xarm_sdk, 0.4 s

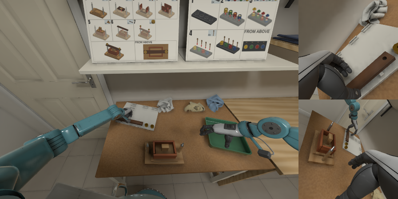R 413 -266 192, 0 0 -100, 42 91 0, 96, tips 15 -12 123, 21 106 124, 4 106 125. L 549 255 53, 0 0 -100, -100 7 0, 44, tips 15 -17 125, 21 -76 126, 4 -76 126. Base. Head 11 43. Camera 125 15 687, 72 13 -68, 18 -98 0
right.set_servo_cartesian([412.7, -265.6, 191.9, 180.0, -0.1, 155.0])
right.set_gripper_position(850)
right.move_thumb(15.0, -12.0, 123.1)
right.move_index(21.2, 105.6, 124.3)
right.move_middle(4.1, 106.3, 125.3)
left.set_servo_cartesian([548.8, 254.6, 52.9, -179.8, 0.0, -94.1])
left.set_gripper_position(388)
left.move_thumb(15.4, -17.4, 124.7)
left.move_index(21.0, -76.0, 125.6)
left.move_middle(4.4, -76.5, 125.7)
base.move(0.0, 0.0, 0.0)
head.move(10.5, 43.1)

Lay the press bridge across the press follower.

left.set_servo_cartesian([547.7, 254.8, 33.5, -179.7, 0.0, -94.1])
left.set_gripper_position(392)
left.move_thumb(15.4, -17.2, 124.7)
left.move_index(21.0, -76.5, 125.6)
